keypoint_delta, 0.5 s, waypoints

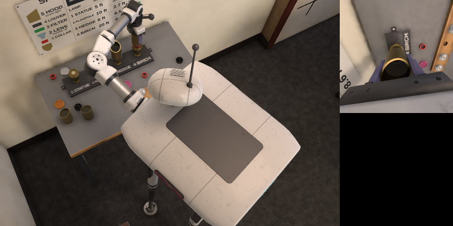R -106 1541 1135, 0 100 0, 55 0 -84, 57. Base. Camera 1719, 4 91 41, 100 -5 0

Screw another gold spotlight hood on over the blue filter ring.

R500505500505500492494500509 B500500500
